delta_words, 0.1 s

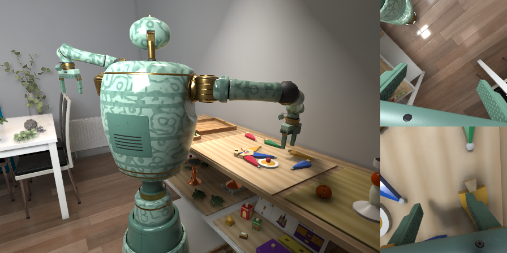R 517 443 1149, -4 100 4, 84 1 54, 68. L -669 173 1310, 0 100 0, -94 0 33, 110. Base. Camera 1372, 0 28 96, 100 0 0

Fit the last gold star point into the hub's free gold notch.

R right 43 down 6 away 12 tipnear 2 ccw 4 tipright 2 L right 0 B500500500
